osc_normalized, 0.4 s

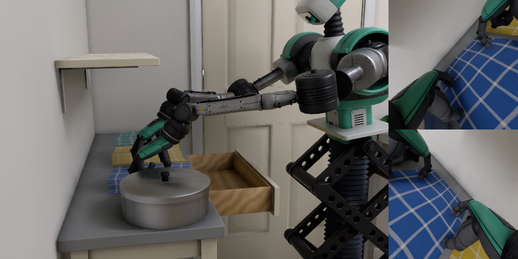R 679 31 845, 1 0 -100, 97 26 1, 61, tips 15 9 124, 24 85 125, 6 85 125, -10 41 66, -21 39 60. L 686 220 840, 0 2 -100, -97 26 1, 60, tips 15 -9 125, 24 -84 125, 6 -85 125, -10 -40 66, -21 -39 60. Base. Camera 738 1295 1211, -15 -97 -21, -99 16 -2

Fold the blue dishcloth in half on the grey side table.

[0.000, 0.000, -0.033, 0.000, 0.000, 0.000, -0.27, 0.000, 0.000, 0.000, 0.000, 0.000, 0.000, 0.000, 0.000, 0.000, 0.000, 0.000, 0.000, 0.000, 0.000, 0.000, 0.005, 0.004, -0.027, 0.000, 0.000, 0.000, -0.27, 0.000, 0.000, 0.000, 0.000, 0.000, 0.000, 0.000, 0.000, 0.000, 0.000, 0.000, 0.000, 0.000, 0.000, 0.000, 0.000, 0.000, 0.000]
